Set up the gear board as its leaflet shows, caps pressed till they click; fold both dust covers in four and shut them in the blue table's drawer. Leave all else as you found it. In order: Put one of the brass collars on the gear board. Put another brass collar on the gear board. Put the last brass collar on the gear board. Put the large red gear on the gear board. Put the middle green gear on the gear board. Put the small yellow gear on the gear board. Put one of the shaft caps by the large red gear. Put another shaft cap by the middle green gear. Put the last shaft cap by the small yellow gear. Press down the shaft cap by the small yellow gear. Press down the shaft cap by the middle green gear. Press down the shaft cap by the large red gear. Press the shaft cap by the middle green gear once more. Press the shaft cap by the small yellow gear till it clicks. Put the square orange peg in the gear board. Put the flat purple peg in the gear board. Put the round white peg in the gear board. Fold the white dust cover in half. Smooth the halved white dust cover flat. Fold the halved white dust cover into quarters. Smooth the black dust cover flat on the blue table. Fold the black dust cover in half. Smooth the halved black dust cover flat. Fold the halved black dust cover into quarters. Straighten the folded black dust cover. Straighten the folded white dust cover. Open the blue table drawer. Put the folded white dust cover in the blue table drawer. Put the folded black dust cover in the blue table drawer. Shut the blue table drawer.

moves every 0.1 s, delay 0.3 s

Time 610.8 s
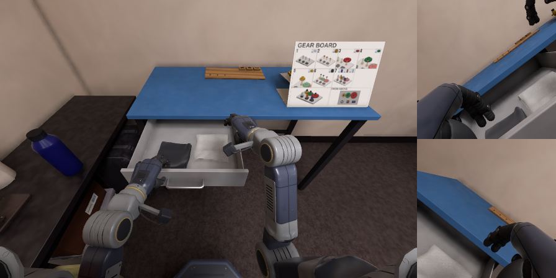C546 R524602352482589543482455587083t515498625i524596625m506596626r490540566l479539560e546632265 L464619322511582557489558419032t515477624i524429626m506430625r490460566l479461559e446626203 E500546

R535497495502503498500 L517519493505500500500
R535497495502503498500 L516520496
R533498495502502498500 L513519498
R532498495502502498500 L509518499
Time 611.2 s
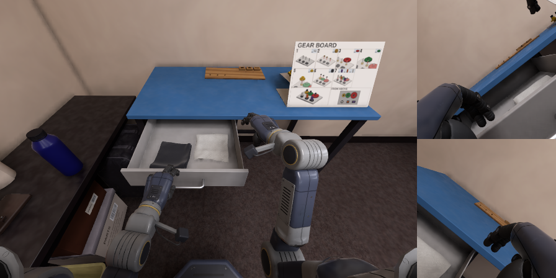C546 R539600350487588547484452586083t515498625i524596625m506596626r490540566l479539560e549633264 L471627318509577564489564424032t515477624i524429626m506430625r490460566l479461559e450617191 E500546

R527498496 L506515499
R518499496501501499500 L504509499
R510499497 L501505499
L500502499
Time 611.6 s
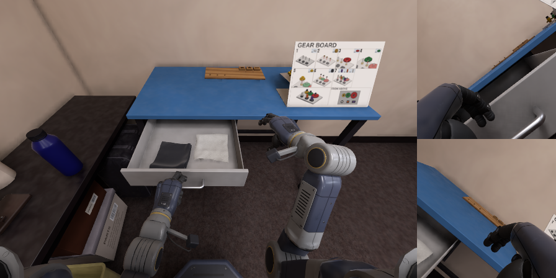C546 R553599349491587549485450585083t515498625i524596625m506596626r490540566l479539560e551633263 L476635318510576564489565424032t515477624i524429626m506430625r490460566l479461559e454616190 E500546

hold
hold
hold
hold
L499499499
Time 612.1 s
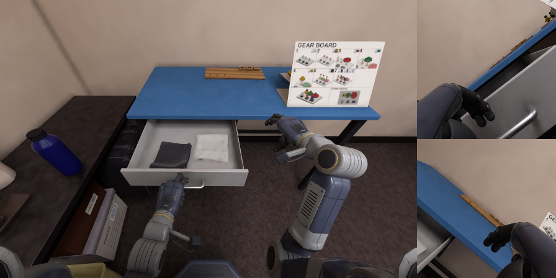C546 R556599348491586550485450585083t515498625i524596625m506596626r490540566l479539560e552633263 L476636318510576564489564424032t515477624i524429626m506430625r490460566l479461559e454616190 E500546

R499499499 L498499499
hold
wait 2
L500501499
L500503500
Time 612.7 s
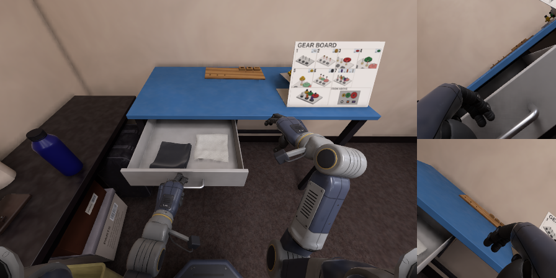C546 R556599348491586550485450585083t515498625i524596625m506596626r490540566l479539560e552633263 L476636318510576564489564424032t515477624i524429626m506430625r490460566l479461559e454616190 E500546

L500505502
L501507503
L501509503
L500509503
L500509503
